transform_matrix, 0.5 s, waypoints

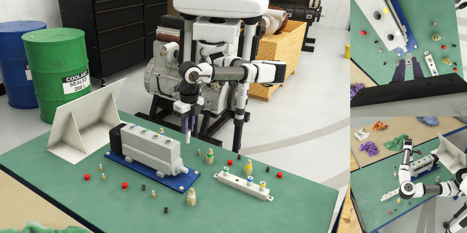R 693 13 230, 0 0 -100, -87 50 0, 19. Base. Camera 1612 250 809, -83 -26 -48, -30 95 1
matrix: -0.502 -0.865 -0.004 0.693 -0.865 0.502 -0.002 0.013 0.004 0.003 -1.000 0.230; gripper: 0.019
base: 0.000 0.000 0.000

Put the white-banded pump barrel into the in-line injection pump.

matrix: -0.502 -0.865 -0.005 0.699 -0.865 0.502 -0.006 -0.061 0.007 0.001 -1.000 0.246; gripper: 0.000
